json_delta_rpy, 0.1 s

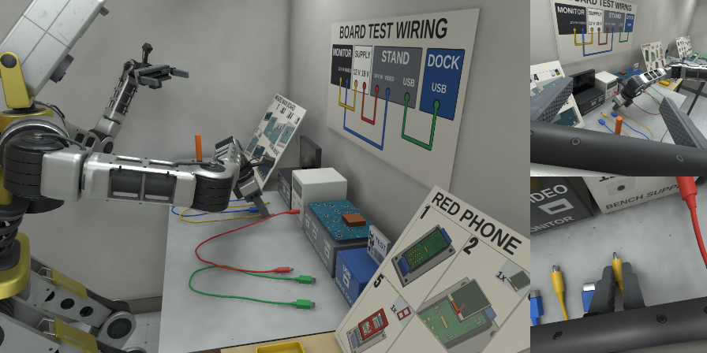R 569 -93 16, 42 -16 -89, -34 -94 0, 11. L 443 298 360, 34 -94 -7, -93 -33 -13, 110. Base. Camera 87 -961 480, 46 82 -34, 87 -49 0

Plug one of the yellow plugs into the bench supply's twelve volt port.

{"right": {"position": {"x": -0.2, "y": 0.2, "z": 9.9}, "grip": 0.00}}
